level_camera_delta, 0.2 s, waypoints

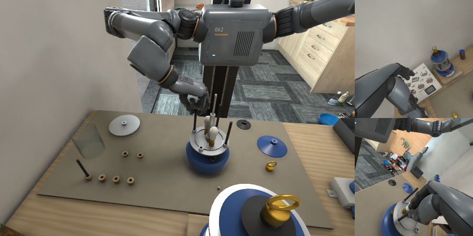R 50 346 431, 14 99 -1, 99 -14 6, 1, tips 16 37 123, 24 52 124, 6 57 125, -13 42 58. L 323 62 316, 0 100 1, 8 -1 100, 96, tips 17 13 122, 29 -106 123, 6 -107 125, -18 -107 121. Base. Camera 562, -1 66 75, 100 2 0

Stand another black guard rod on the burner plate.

R500500500500500500510t500494500i501509500m500506500r500500501 L500500500 B500500500
